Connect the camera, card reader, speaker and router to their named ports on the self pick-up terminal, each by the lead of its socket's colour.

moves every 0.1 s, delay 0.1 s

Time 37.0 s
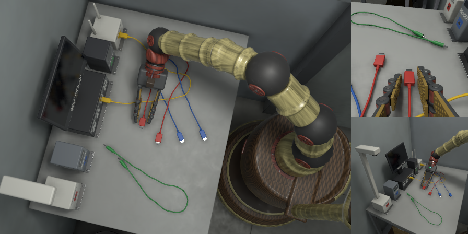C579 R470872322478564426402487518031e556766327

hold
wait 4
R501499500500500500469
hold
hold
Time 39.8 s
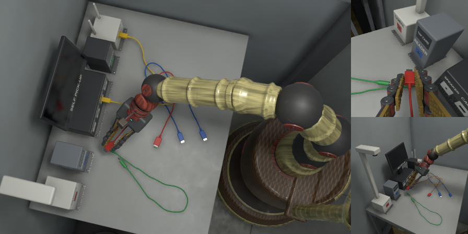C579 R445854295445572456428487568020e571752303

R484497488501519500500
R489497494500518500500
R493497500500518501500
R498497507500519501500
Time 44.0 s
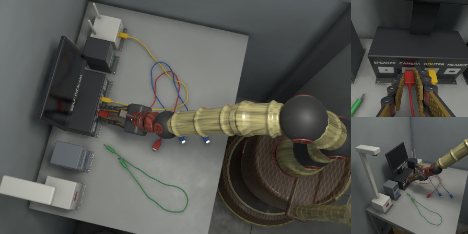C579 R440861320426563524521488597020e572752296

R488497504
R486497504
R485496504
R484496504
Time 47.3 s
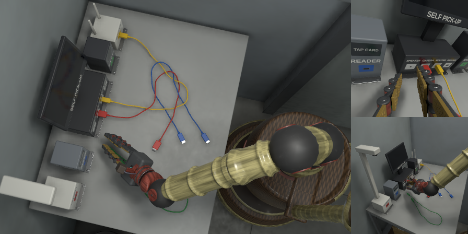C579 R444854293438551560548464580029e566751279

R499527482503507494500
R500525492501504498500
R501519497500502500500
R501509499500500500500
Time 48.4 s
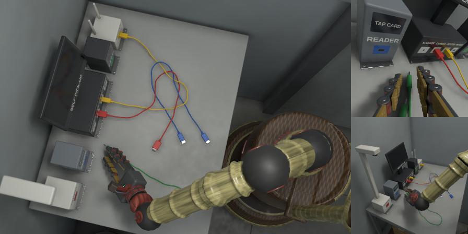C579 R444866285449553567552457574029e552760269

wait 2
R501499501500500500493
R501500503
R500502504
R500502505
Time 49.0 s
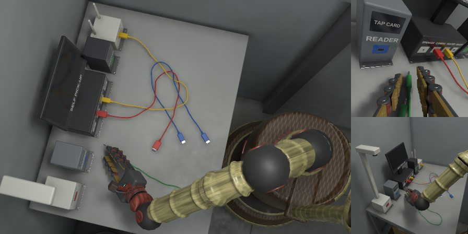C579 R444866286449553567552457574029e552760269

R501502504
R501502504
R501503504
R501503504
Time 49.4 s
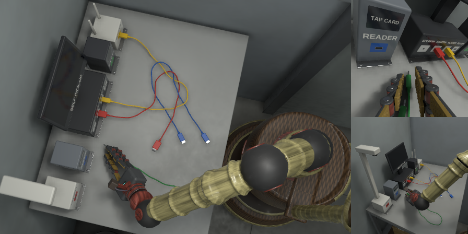C579 R443868287449553567552457574022e551761269

R502503503
R502503503
R502503502
R501502501
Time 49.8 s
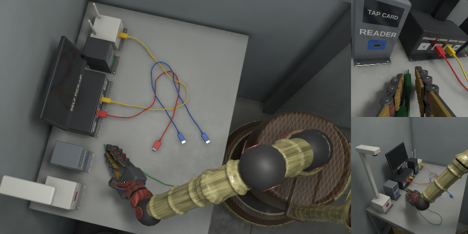C579 R443870288449553567552457574022e550762269

R501502501
R501502501
R502502501
R502498501
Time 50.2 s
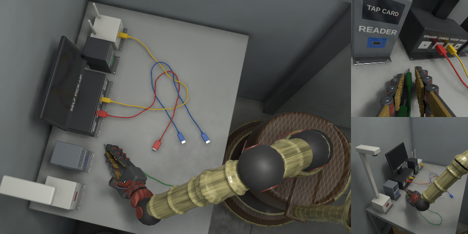C579 R443872289448553567552457574022e550762269

hold
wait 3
R501498500
R501499500500500500478
R501501500
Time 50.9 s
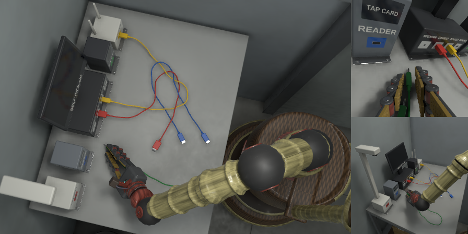C579 R444872289449553567552457574022e550762269

hold
R502501501
hold
hold
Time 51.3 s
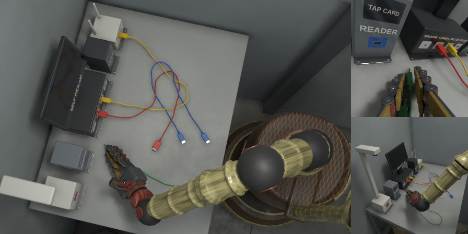C579 R443872288448553567552457574016e550762269

hold
hold
hold
R502491501
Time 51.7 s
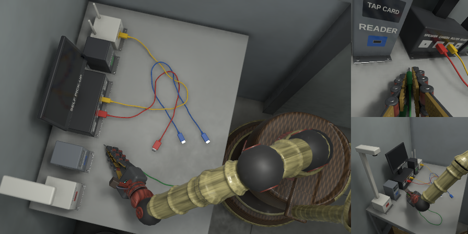C579 R444872289448553567552457574010e549762269

R503483501499500501500
R505473501498499502500
R509467502497497502500
R519465505495494503500
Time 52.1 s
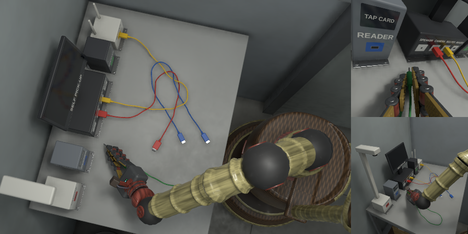C579 R444867289447553567552459574010e554759271

R530468508492492505500
R534479511490490506500
R530490513489489506500
R516497516488489506500
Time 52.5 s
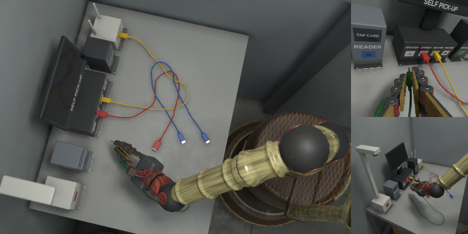C579 R457854293435556551544473586010e580747283

R502498519487489505500
R486500523487489504500
R475503525488489504500
R472509522491491503500
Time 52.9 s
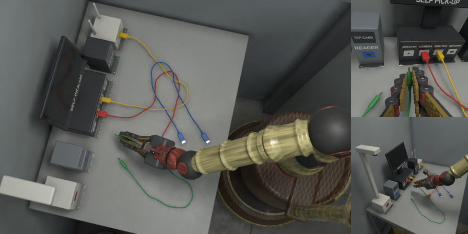C579 R456854300425558532532490594010e587746289

R476515517494494502500
R482514510497497502500
R488511505
R494505502
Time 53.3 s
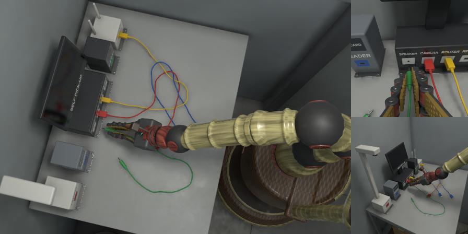C579 R445861307421559518522500597010e580754293

hold
hold
R501497500499500500500
R501498500
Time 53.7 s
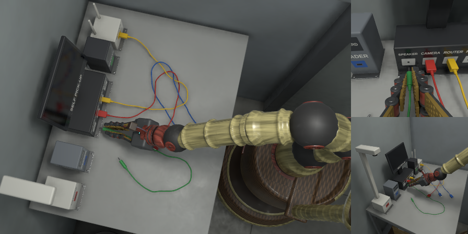C579 R444862307421558518522500597010e579754293

hold
hold
hold
R499499501
R497499502
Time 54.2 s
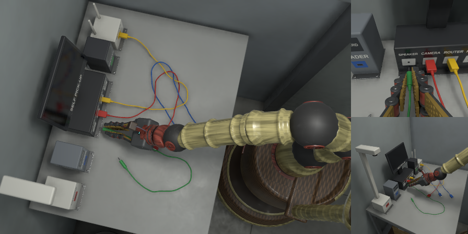C579 R444862307421559518522501597010e579754293

R496499502
R497499502
R497499502
R497498502
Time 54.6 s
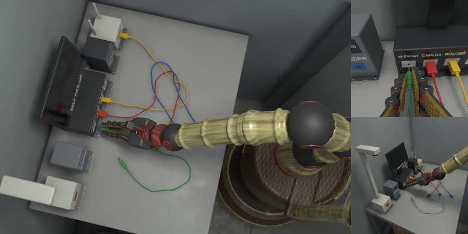C579 R442862308421559518522501597010e577755293

R496498502
R496498501
R496497501
R496496502
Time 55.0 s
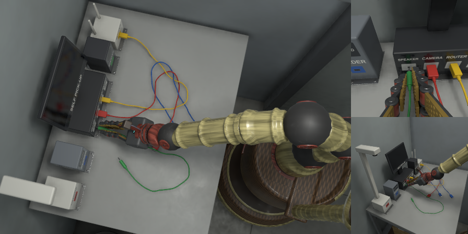C579 R440862308421559518522501597010e576755293

R496497502
R495497503
R494498503
R493498503
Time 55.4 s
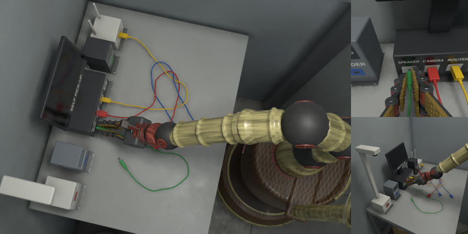C579 R438862309421559517522501598010e574755293

R493499503
R491500503
R490501504
R489501504501500502500
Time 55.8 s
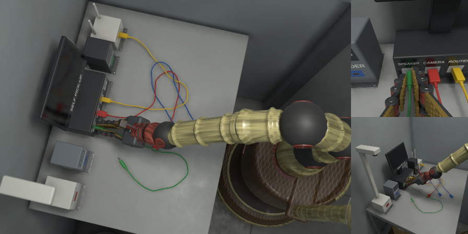C579 R437862309422560517522501598010e572756293

R500499501500500500500
R500498501500500501500
hold
hold
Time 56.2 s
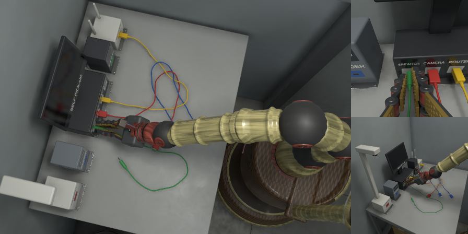C579 R437862309421559517521501598010e573756294

hold
hold
R501497501501501502500
R502497501
R503496501
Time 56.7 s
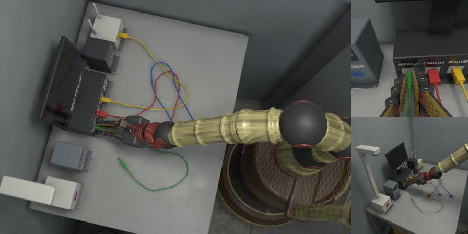C579 R437862309421558518522500598010e574756293

hold
hold
R502498501500500500500
hold
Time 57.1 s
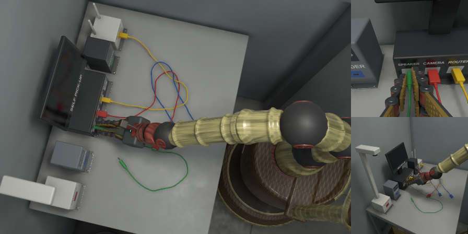C579 R437862309421558517522501598010e574756293

hold
R502498500
R501498501
hold
hold
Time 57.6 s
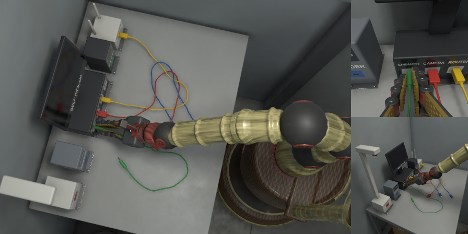C579 R437862309421559517522500598010e574756293

hold
R501498501500500500510
R501498501500500500508
hold
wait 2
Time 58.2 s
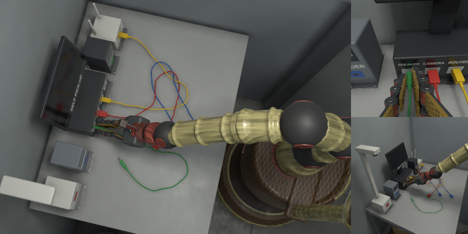C579 R437862309421559517522500598013e574756293

hold
R502499500
R505500499500500501500
R510501498501500502500
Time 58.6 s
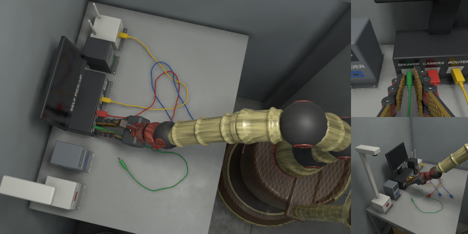C579 R437862309421559517522500598018e574756293

R513501498501500503500
R513502498501500503500
R509502499
hold
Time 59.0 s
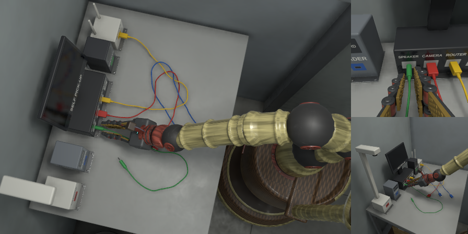C579 R442863308419555518522500598018e578758293

hold
R502499501500500500490
hold
hold
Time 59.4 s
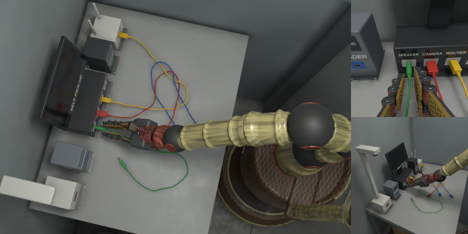C579 R442864308419555518522500598018e579758293

hold
hold
hold
hold
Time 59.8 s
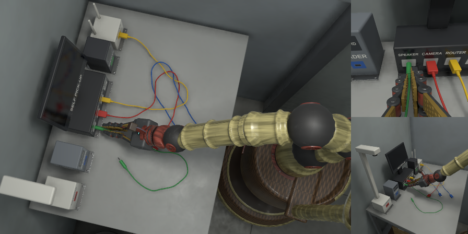C579 R442864308419555518522500598006e579758293

hold
R500498500
R498499501
R496499502
R496499502499500501500
R496498502
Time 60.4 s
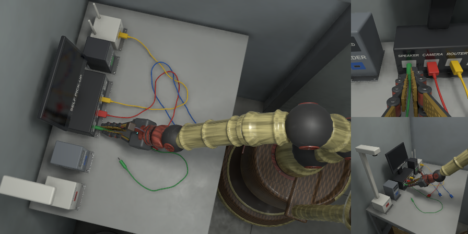C579 R441864308419555518522500598006e577759293

R495497502
R493497503
R491497503
R489497503
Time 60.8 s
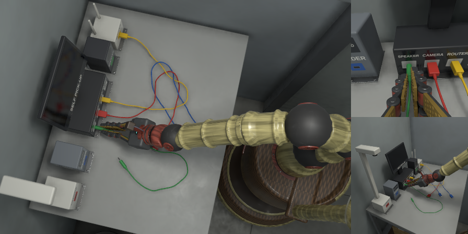C579 R440864308419556518522501598006e577759293

R489497503
R487497504
R484498505
R482498505
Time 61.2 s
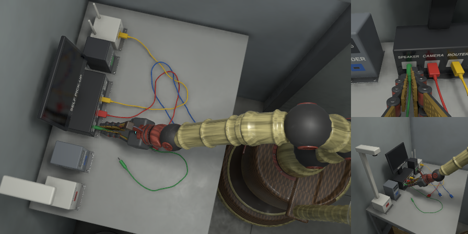C579 R440864308419556518522501598006e575759293

R498501502500500500500
hold
hold
hold
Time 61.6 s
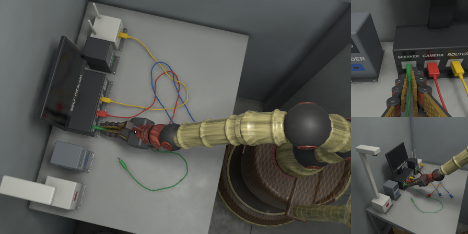C579 R440864308420557517522501598006e576759293

hold
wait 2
R499500501
R501500501
hold
